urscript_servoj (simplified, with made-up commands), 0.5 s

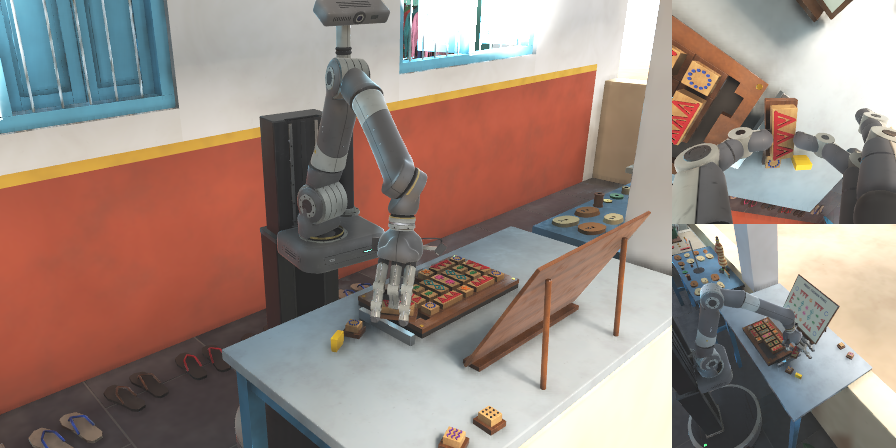R joints -16 13 -25 111 -18 53 27, 573 -99 969, 17 -17 -97, 67 -70 24, 24, tips 0 -26 158, 30 101 174, 0 22 160, -30 103 173. Torso joints 667. Base. Camera 1573 -843 1652, -80 47 -36, 51 86 -2
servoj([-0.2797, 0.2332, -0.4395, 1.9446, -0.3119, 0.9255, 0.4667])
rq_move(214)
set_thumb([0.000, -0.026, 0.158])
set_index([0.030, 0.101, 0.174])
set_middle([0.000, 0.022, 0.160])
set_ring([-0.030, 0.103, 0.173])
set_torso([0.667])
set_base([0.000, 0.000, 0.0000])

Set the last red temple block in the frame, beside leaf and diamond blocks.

servoj([-0.3578, -0.0603, -0.3290, 2.2703, -0.3419, 0.8195, 0.1506])
rq_move(239)
set_thumb([0.000, -0.021, 0.156])
set_index([0.030, 0.094, 0.176])
set_middle([0.000, 0.013, 0.157])
set_ring([-0.030, 0.097, 0.176])
set_base([0.000, 0.000, -0.0002])
